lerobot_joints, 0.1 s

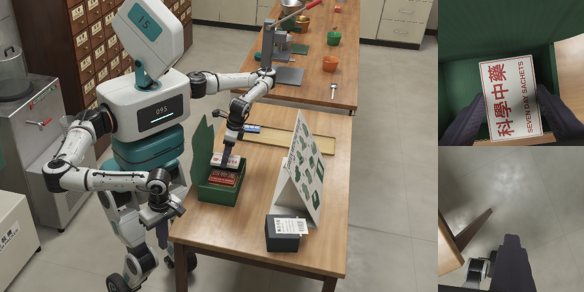R joints 95 48 -91 93 93 -93 -136, 500 -260 941, 0 0 -100, 1 -100 0, 0. L joints 85 69 -83 139 100 -91 -74, 266 223 917, -14 -9 -98, -59 81 1, 74. Torso joints 340. Base. Camera 1352 -806 2033, -60 55 -58, 66 75 2
{"right_j1.pos": 95.2, "right_j2.pos": 47.7, "right_j3.pos": -91.0, "right_j4.pos": 92.7, "right_j5.pos": 93.4, "right_j6.pos": -92.6, "right_j7.pos": -135.7, "right_grip.pos": 0, "left_j1.pos": 85.1, "left_j2.pos": 68.5, "left_j3.pos": -83.1, "left_j4.pos": 138.6, "left_j5.pos": 100.3, "left_j6.pos": -90.7, "left_j7.pos": -73.8, "left_grip.pos": 58, "t1.pos": 340.3, "forward.pos": 0.0, "left.pos": 0.0, "turn_left.pos": 0.0}

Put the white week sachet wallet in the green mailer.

{"right_j1.pos": 95.2, "right_j2.pos": 47.8, "right_j3.pos": -90.9, "right_j4.pos": 92.7, "right_j5.pos": 93.5, "right_j6.pos": -92.6, "right_j7.pos": -135.7, "right_grip.pos": 0, "left_j1.pos": 84.4, "left_j2.pos": 67.8, "left_j3.pos": -83.4, "left_j4.pos": 138.6, "left_j5.pos": 99.3, "left_j6.pos": -89.9, "left_j7.pos": -73.9, "left_grip.pos": 50, "t1.pos": 340.7, "forward.pos": 0.0, "left.pos": 0.0, "turn_left.pos": 0.0}
